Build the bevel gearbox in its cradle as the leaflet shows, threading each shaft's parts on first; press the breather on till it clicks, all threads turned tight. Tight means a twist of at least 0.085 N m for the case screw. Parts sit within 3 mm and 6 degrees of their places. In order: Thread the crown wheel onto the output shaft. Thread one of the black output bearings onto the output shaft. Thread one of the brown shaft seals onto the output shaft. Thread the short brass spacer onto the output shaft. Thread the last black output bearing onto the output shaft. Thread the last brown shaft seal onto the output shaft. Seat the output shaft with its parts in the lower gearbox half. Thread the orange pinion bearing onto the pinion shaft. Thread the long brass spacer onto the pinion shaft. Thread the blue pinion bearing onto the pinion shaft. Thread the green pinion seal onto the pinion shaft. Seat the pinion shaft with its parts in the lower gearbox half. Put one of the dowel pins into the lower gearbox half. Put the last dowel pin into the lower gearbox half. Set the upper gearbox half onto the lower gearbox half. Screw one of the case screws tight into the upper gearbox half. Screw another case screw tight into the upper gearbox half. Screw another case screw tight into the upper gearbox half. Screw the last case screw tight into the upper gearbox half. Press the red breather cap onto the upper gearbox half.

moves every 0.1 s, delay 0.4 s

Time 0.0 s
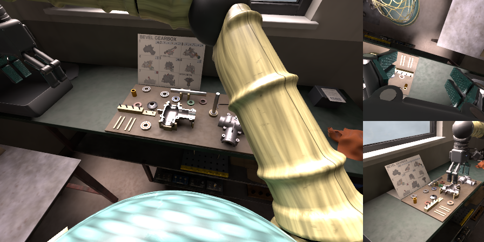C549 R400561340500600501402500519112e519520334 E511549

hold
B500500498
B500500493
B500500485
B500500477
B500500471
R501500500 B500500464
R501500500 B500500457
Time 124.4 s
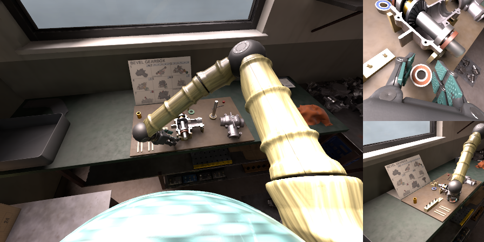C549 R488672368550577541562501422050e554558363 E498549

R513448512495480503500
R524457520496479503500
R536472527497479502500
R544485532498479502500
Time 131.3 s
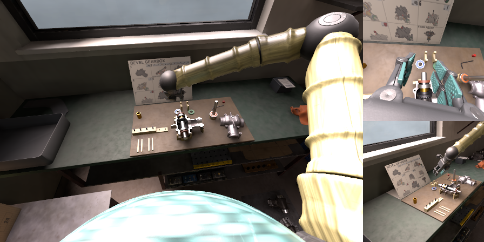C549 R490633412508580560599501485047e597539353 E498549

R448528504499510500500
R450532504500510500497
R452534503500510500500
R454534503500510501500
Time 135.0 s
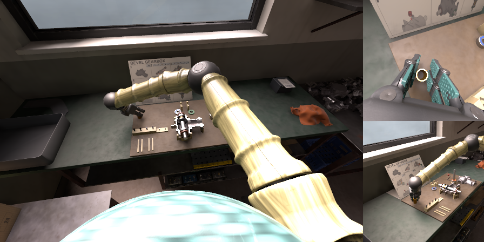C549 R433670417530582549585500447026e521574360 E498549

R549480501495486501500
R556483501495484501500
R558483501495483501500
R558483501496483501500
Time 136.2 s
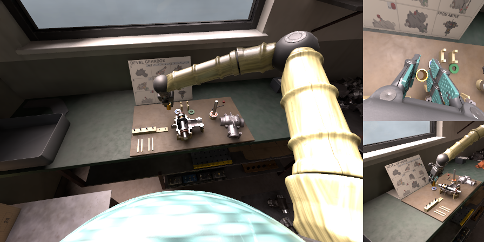C549 R485648417501587548600500498026e589550358 E498549

R558482498502482501500e561499458
R557483498503483502500e559504455
R558483498504483502500e555506453
R556483498504484502500e549507453
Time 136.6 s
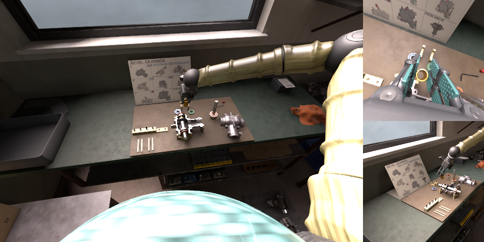C549 R511641416486587548597501525026e620546344 E498549

R545486498503487501500e537508462
R531491499503491500500e524506473
R515495500502495500500e512503486
hold
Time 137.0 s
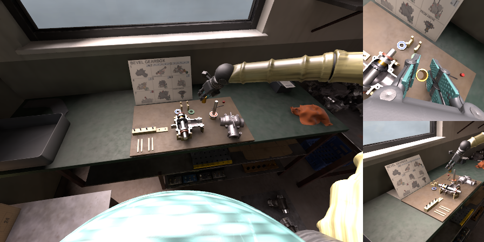C549 R539633415470584546585501553026e651548319 E498549

R499499500
hold
R500500500
R501506501
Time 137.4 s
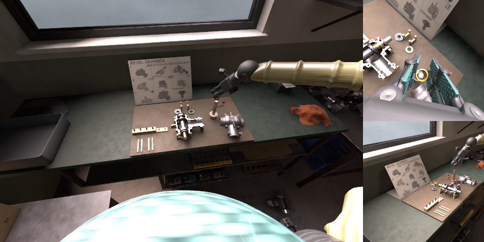C549 R551629415464582545578500562026e658549311 E498549

R502511502500500499500
R501510502
R500506501
R500504500
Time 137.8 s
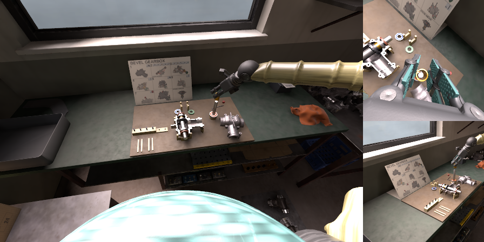C549 R551629415464582545578500562026e658550312 E498549

R500505500
R499509500
R499512500
R499508500
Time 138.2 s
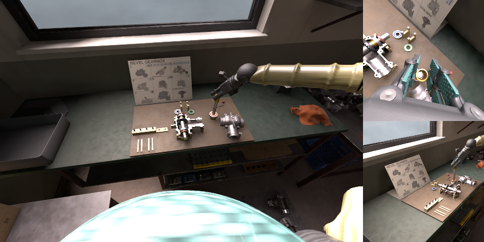C549 R552633416465582545578500562026e657551312 E498549

R500502499
R500499499
hold
hold
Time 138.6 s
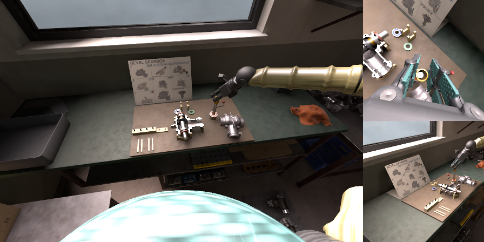C549 R552638416465582545578500562026e657552314 E498549

hold
R500509499
R500520499
R499533500
R500540500
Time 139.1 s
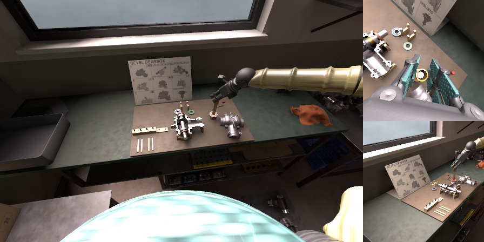C549 R552638416465582545578499562026e657552314 E498549

R500538499e498520507
R500531499e499517505
R500519499
R500508499500500500510
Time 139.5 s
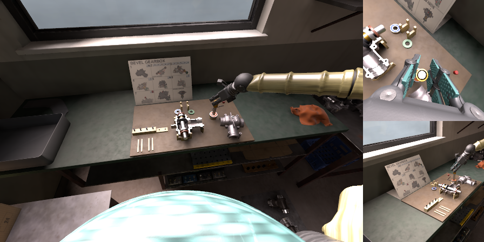C549 R552647416465582545578499562026e656555316 E498549

R499502499
hold
hold
hold
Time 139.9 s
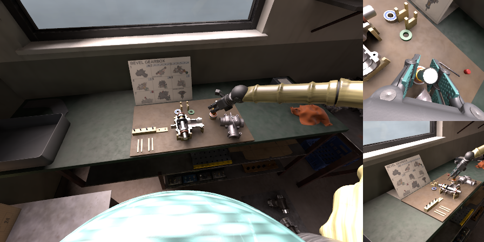C549 R552661416464582545578500562026e654562319 E498549

hold
R500499500
R501498499
R504494494
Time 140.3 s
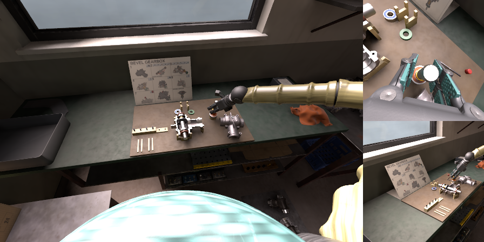C549 R552661416464582545578500562036e654562319 E498549

R509489488
R515479482
R516469479
R509457486
R499449496498503499503
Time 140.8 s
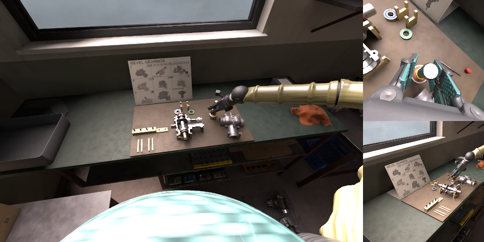C549 R553660415464582545578500562036e655562317 E498549

R488451505494511497500
R480460509491519496504e477473523
R472471512490525495500e462469537
R467482513489529494500e448466547
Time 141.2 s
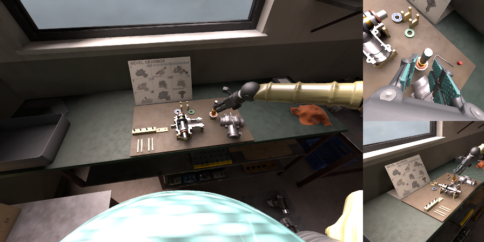C549 R558644407465582546579500562036e662555306 E498549

R462490515491531493500e439469551
R460496514493532492504e433475550
R460498513496533491500e429479547
R460499513499533491500
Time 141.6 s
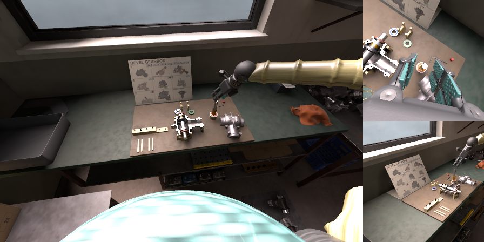C549 R552629410480588543592502540041e654545315 E498549

R460500512501532490500
R460500511503531489504
R459499510505531489500
R459500509508531489500
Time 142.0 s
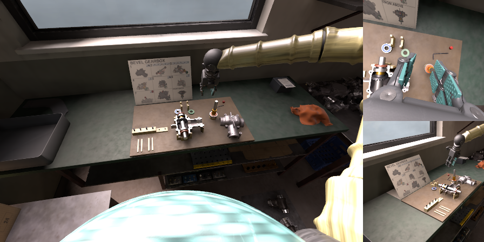C549 R536626417509593536600494493045e627533336 E498549

R459504509511530488500
R461509508512528487504
R465518506514527487500
R471526504516526487500
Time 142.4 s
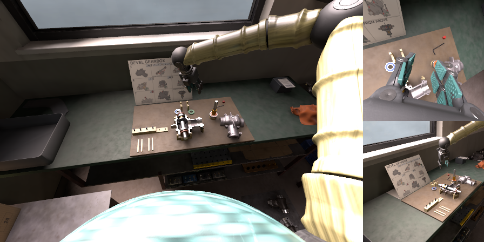C549 R519626422537588528583481447049e593529350 E498549

R480534500517524486500
R487540498517521486500
R493548498513514490500
R497553498508507494500
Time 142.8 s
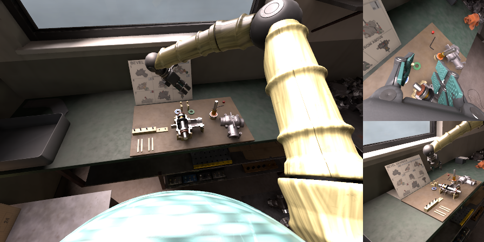C549 R503631425563575520548482414053e558534358 E498549

R500546499
R499534499
R500518499
hold
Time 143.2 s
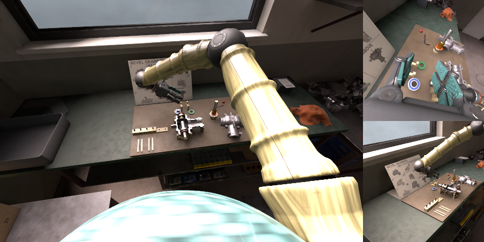C549 R496648425580558512517497401053e535552361 E498549

hold
R499504500501500500510
R498511500
R498517499
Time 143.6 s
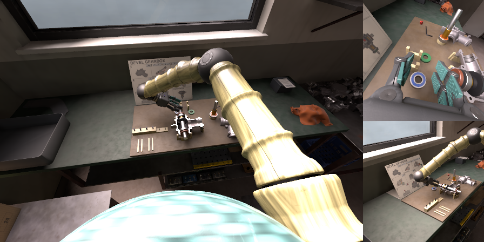C549 R496664425582556512515499401053e530564362 E498549

R499519499
R500518499500500501500
R502514500501500501472
hold
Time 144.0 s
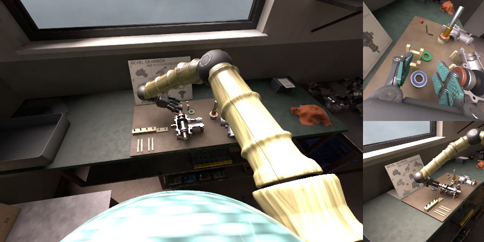C549 R495667425582556512515500401063e528567362 E498549

R501500499
hold
R500500500
hold
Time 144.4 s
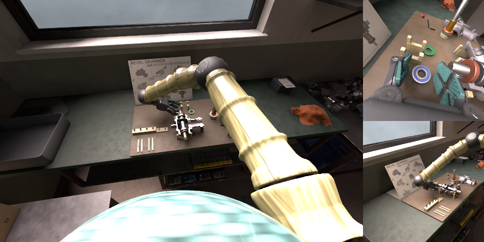C549 R495673425582556512514500401057e528571361 E498549

hold
R495494499
R490487498
R490476497
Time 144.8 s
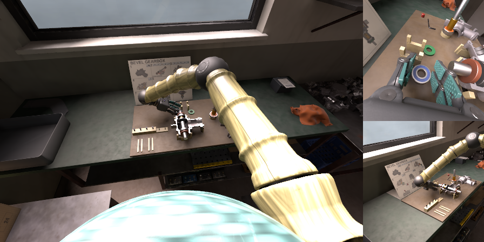C549 R495673425582556512515501401046e528571362 E498549

R495466496
R509455495
R524449494499500500500
R534448494499495502500
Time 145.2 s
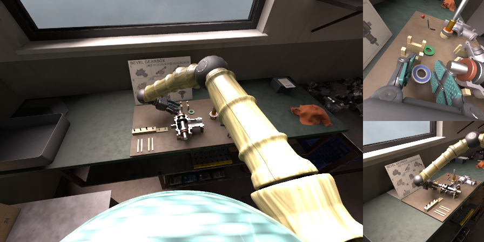C549 R493670424582556512515501401046e527569361 E498549

R538451494498489503500e554446494
R544459492498482504500
R551470491498478504500
R557483490499476502500
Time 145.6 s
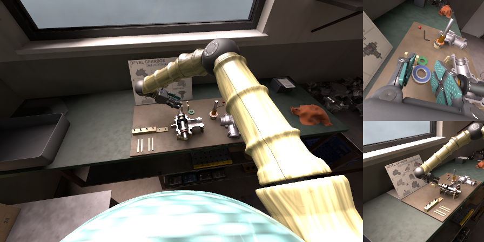C549 R497652422582556513516501401046e534553361 E498549

R560493490500476500500
R560498489501476498500
R557499488502476497500
R546499489502481497500
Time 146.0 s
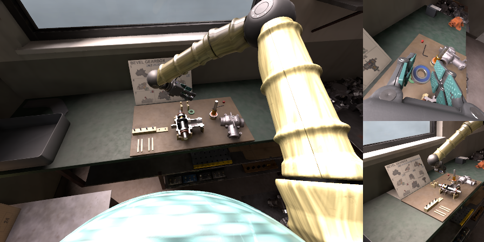C549 R516634419572561533541501409046e561529356 E498549

R533500491502487497500
R516500496501493498500
R504500499
hold
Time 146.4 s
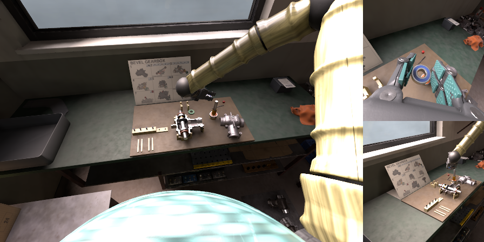C549 R542632414556558559572501431046e590517346 E498549

hold
R502505502
R504511504501500500500
R504511504
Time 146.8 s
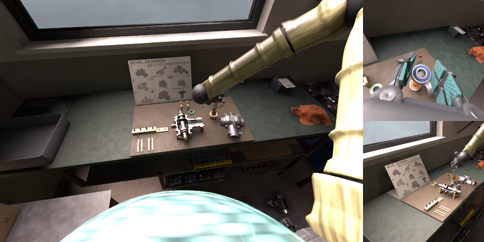C549 R551632412549556567580500441046e600514341 E498549

R502507502
R501505500
R501505500
R500509501
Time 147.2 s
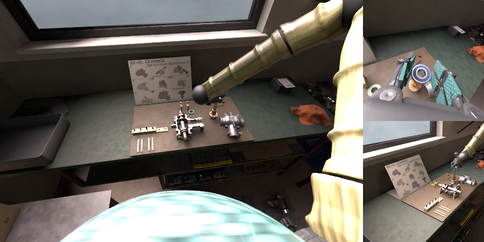C549 R552635413549556567580500440046e599516342 E498549

R499512500
R499508499
hold
hold
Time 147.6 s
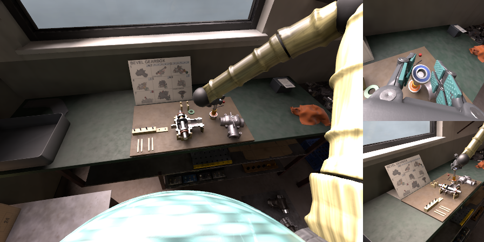C549 R553638414549555567580500440046e600518343 E498549

hold
hold
R500509500
R500519500
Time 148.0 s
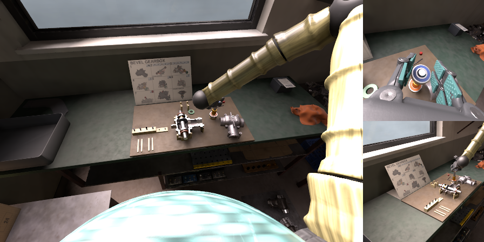C549 R553641414549555567580500440046e599521345 E498549

R499527500
R499528500
R500519500
R500508499500500500511
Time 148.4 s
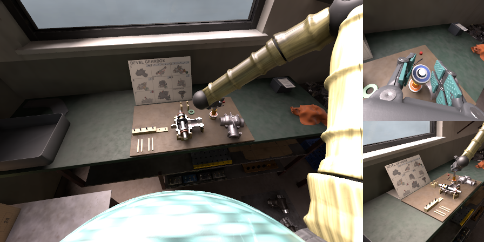C549 R553643414549556567580500440046e599522345 E498549

R500502499
hold
hold
hold
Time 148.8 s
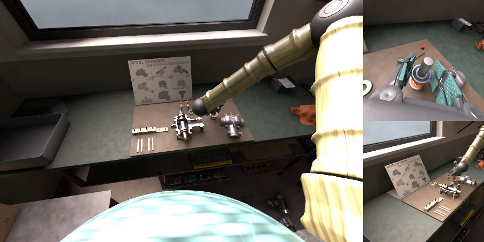C549 R553654414550555567580500440046e596530349 E498549

hold
R499500499
hold
hold
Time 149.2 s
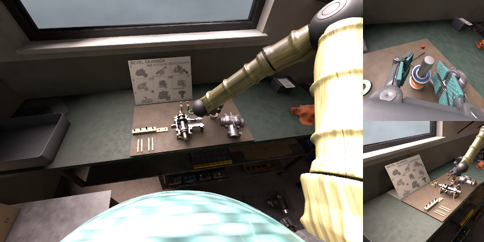C549 R553654414550556567580500440057e596530350 E498549

R499500499
hold
R499500500
hold
hold
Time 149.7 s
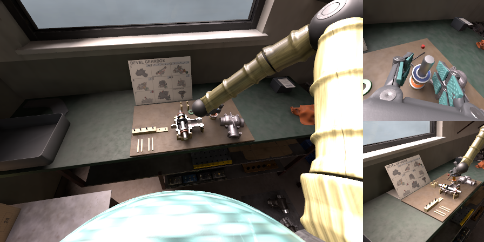C549 R553654414550556567580500440057e596530350 E498549

R495494493
R490488487
R484482483499498500500
R479477484496495501500
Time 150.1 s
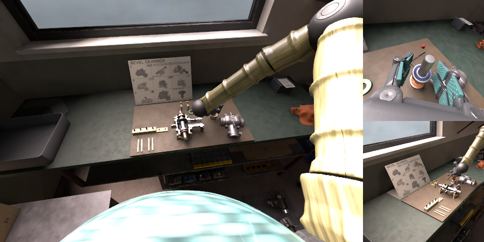C549 R552655414550556567580500440057e596530350 E498549

R476473498490488501500
R474473514485480501500
R471477523484474502500e513473481
R469484527485471502500e511482486
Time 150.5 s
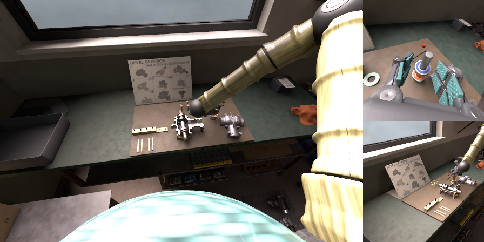C549 R547649408548557567582500442057e595527349 E498549

R468499526487470503500e510497494
R470515524490469504503
R476529520493468504500
R481536516496467505500
